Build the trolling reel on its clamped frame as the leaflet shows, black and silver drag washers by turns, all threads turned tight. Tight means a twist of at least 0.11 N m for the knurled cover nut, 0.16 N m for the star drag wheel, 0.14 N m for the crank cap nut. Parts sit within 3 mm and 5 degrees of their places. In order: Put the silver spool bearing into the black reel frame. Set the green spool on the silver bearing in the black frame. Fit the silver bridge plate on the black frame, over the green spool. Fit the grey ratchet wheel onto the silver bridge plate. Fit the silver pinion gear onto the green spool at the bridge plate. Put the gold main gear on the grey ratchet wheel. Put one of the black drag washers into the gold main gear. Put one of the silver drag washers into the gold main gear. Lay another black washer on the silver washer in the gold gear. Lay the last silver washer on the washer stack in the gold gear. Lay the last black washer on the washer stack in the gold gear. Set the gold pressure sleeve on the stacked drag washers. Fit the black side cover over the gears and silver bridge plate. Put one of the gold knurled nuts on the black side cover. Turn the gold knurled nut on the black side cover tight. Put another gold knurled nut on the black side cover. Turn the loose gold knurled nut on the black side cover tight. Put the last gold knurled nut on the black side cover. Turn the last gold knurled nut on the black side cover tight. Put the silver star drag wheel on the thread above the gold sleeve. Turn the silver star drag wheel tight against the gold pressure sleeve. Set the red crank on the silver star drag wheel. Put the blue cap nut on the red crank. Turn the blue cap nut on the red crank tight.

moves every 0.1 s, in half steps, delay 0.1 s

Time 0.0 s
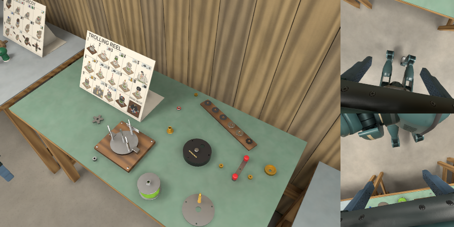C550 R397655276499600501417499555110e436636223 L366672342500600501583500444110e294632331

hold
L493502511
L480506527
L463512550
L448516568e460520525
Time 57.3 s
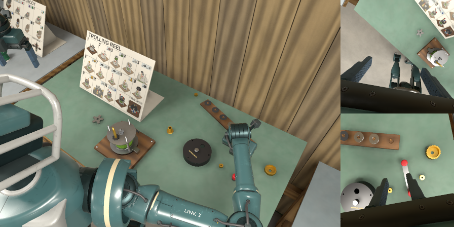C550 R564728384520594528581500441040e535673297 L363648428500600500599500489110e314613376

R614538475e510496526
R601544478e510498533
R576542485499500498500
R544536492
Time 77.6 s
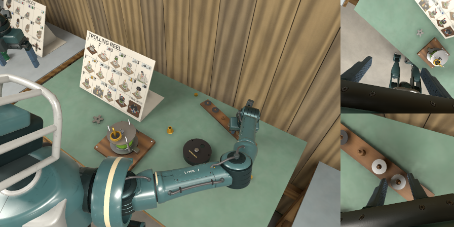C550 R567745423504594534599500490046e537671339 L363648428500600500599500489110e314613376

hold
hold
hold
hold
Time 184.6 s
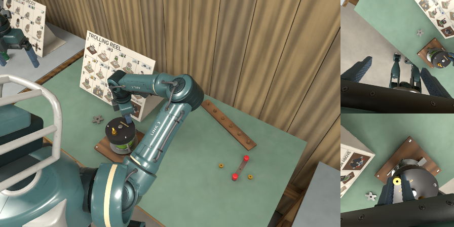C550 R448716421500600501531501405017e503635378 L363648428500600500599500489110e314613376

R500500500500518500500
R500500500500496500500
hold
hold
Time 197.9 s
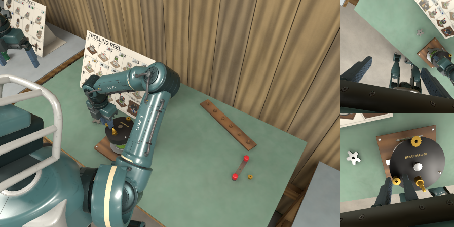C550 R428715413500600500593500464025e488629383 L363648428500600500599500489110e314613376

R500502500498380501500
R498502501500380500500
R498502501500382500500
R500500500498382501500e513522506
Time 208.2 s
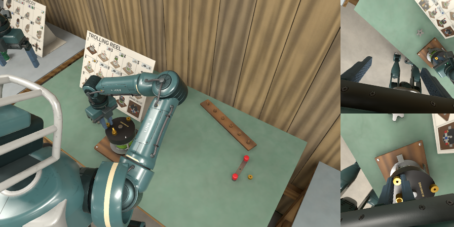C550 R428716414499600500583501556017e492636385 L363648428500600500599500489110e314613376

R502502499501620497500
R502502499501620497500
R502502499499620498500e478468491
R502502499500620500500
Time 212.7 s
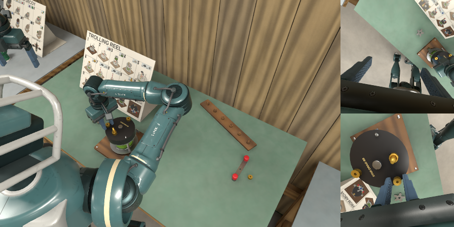C550 R428716414500600500429500429025e497652388 L363648428500600500599500489110e314613376

R500500500500508500487
R500500500500548500500
R500498500500594500500e496486499
R500498500500618500500
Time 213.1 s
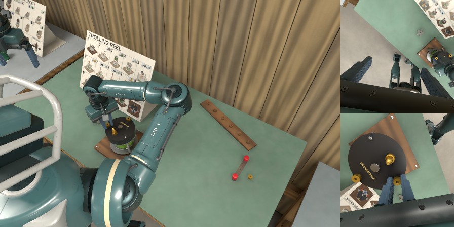C550 R428716414500600500410500457017e497651388 L363648428500600500599500489110e314613376

R500498500500620500500e495480498
R500498500500622500493
R500498500502620499504
R500498500501622497500e492478496
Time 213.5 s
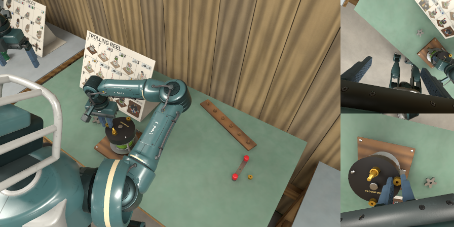C550 R428716414500600500409500542017e496648387 L363648428500600500599500489110e314613376

R500498500500622500500
R502498499500622500500
R502498499500620500500e494478496
R502500499502622499500
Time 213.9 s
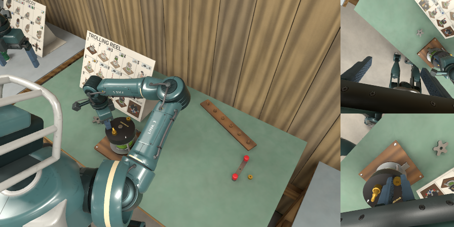C550 R428716414500600500474500597017e495644387 L363648428500600500599500489110e314613376

R502500499501622497500
R502500499499622498500
R502500499500620500500e489474493
R502500499502620499500
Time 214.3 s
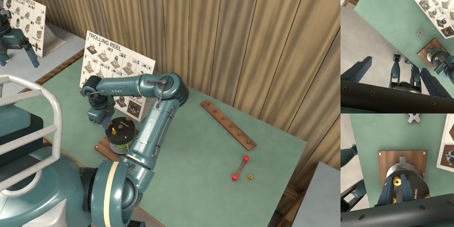C550 R428716414500600500558500581017e493639386 L363648428500600500599500489110e314613376

R502500499501622497500
R502500499499620498500
R502500499500622500500e485472493
R502500499502622499500
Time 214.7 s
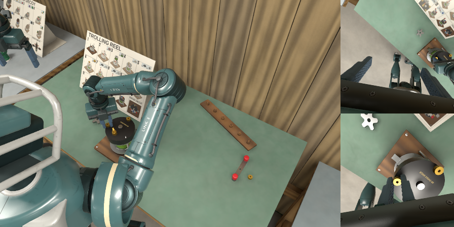C550 R428716414500600500600500507017e491634384 L363648428500600500599500489110e314613376

R502500499501620497500
R502500499499620498500
R502500499500622500500e477466489
R502500499502622499500
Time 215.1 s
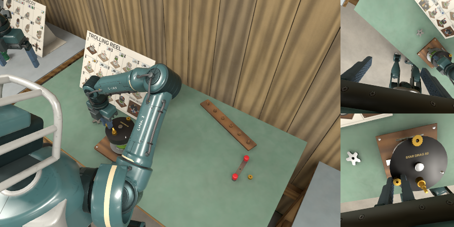C550 R428716414500600500569500428017e487628383 L363648428500600500599500489110e314613376

R502500499501622497500
R502500499499620498500
R502500499500612500500
R502500499500574500500
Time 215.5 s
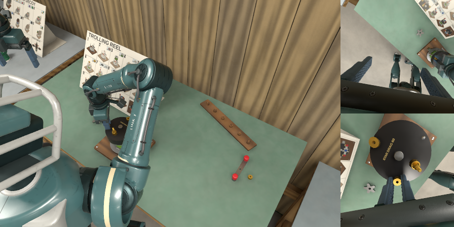C550 R428716414500600500490500401017e481621380 L363648428500600500599500489110e314613376

hold
hold
hold
R502500499500454500510
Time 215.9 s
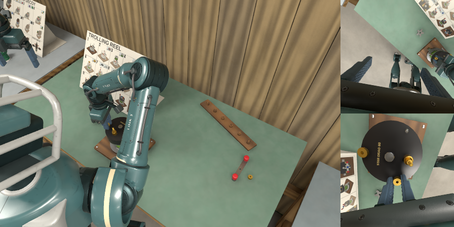C550 R428716414500600500477500403017e480620379 L363648428500600500599500489110e314613376

R502500499500408500508
R500500500500384500500
R498500501500384500500
R498500501500386500500
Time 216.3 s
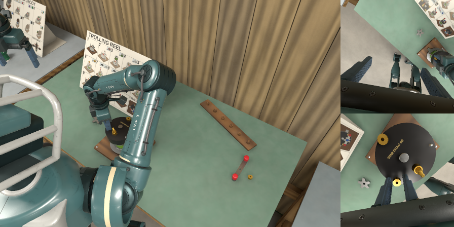C550 R428716413500600500549500413025e485626382 L364648428500600500599500489110e314613376

R500500500498386501500
R500500500498386501500e516526509
R498500501500386500500
R498500501500386500500
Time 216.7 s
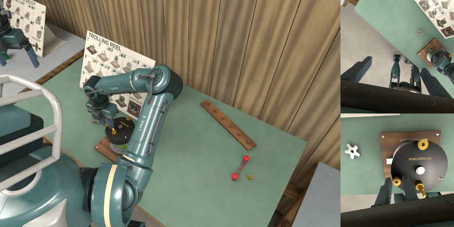C550 R428716414500600500598500478025e489632384 L363648428500600500599500489110e314613376

R500500500500386500500
R500500500500386500500
R499500498498386501500
R500500500498386501500e510522505
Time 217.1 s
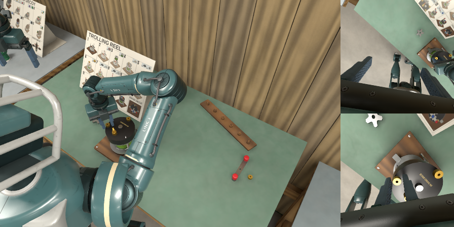C550 R428716413500600500582500557025e493638386 L363648428500600500599500489110e314613376

R500500500498386501500
R500500500500386500500
R500500500500384500500e508518504
R500500500500386500500
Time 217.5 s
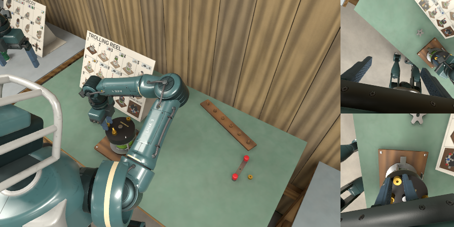C550 R428716414500600500513500599025e494642386 L363648428500600500599500489110e314613376

R500500500498386501500
R500502500498386501500e505516502
R500502500498388501500
R500500500500386500500
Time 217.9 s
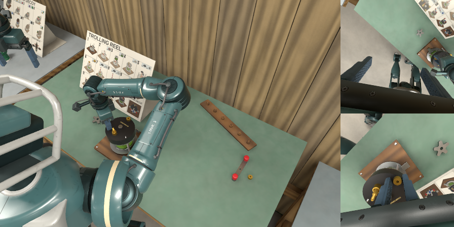C550 R428716414500600500436500577025e496646387 L363648428500600500599500489110e314613376

R500498500500386500500
R500500500500386500500e503514503
R500500500498384501500
R498500501498386501500
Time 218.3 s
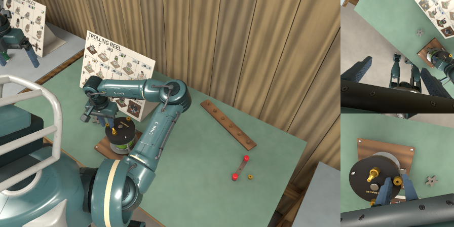C550 R428716413500600500400500504025e497649388 L363648428500600500599500489110e314613376

R500500500500386500500e501512502
R500500500500384500500
R500500500500392500500
R500502500500432500500
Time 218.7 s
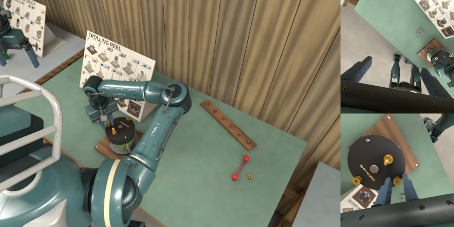C550 R428716414500600500429500430025e497652388 L363648428500600500599500489110e314613376

R500500500500474500500
hold
hold
R500500500500500500475
hold
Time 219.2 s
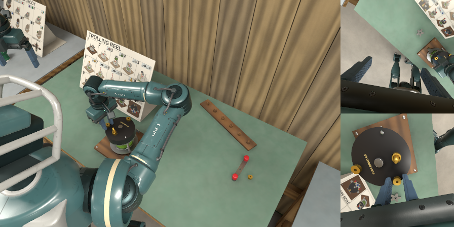C550 R428716414500600500437500422025e497653388 L363648428500600500599500489110e314613376

hold
hold
hold
hold
R500500500500548500500e497488499
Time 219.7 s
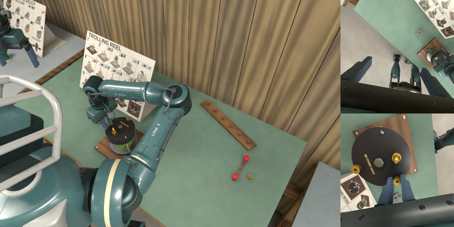C550 R428716414500600500437500422017e497653388 L363648428500600500599500489110e314613376

R500500500500596500500
R500500500500614500500
R500500500500616500500
R500500500500618500500e495482498
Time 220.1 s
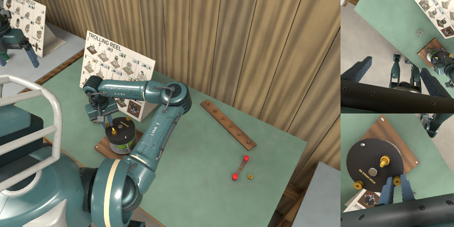C550 R428716414500600500403500475017e497651388 L363648428500600500599500489110e314613376

R500500500502618499500
R500500500501616497500
R500500500500616500500
R500500500500618500500e494478496
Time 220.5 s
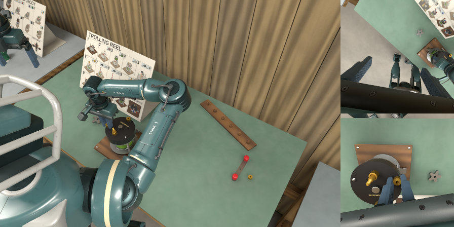C550 R428716414500600500418500557017e496647387 L363648428500600500599500489110e314613376

R500500500500618500500
R500500500500618500500
R502500499502618499500
R502500499502618499500e492480496
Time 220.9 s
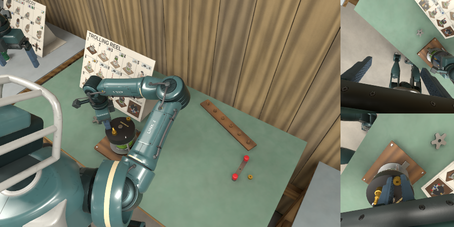C550 R428716414500600500490500599017e495643387 L363648428500600500599500489110e314613376

R502500499500616500500
R502500499500616500500e487472494
R502500499499616498500
R502500499499618498500
